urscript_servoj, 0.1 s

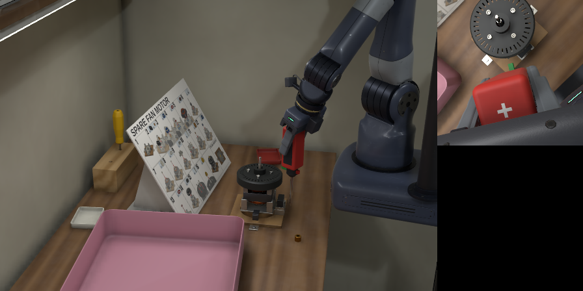R joints -52 7 129 -31 43 97, 274 147 223, 33 -14 -93, -38 -92 1, 42. Torso joints 572. Base. Camera -75 1651 912, 31 -86 -41, -94 -34 0
servoj([-0.9072, 0.1168, 2.2500, -0.5395, 0.7511, 1.6941])
rq_move(158)
set_torso([0.572])
set_base([0.000, 0.000, 0.0000])

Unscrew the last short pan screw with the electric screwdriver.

servoj([-0.9060, 0.2381, 2.2898, -0.6454, 0.6144, 1.8319])
rq_move(181)
